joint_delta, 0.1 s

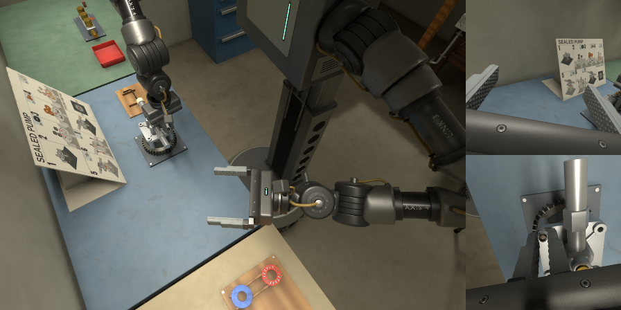R joints 100 -1 -129 101 -50 3 -90, 458 -45 118, 0 0 -100, 99 16 0, 13. L joints -29 76 -8 133 18 -3 -127, 457 332 304, 84 -54 -7, -55 -84 -5, 110. Torso joints 870. Base. Camera 553 571 868, -26 -47 -84, -88 48 1

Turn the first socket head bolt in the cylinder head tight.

R502500500502500501207500 L498502502501501499501500 T499 B500500500
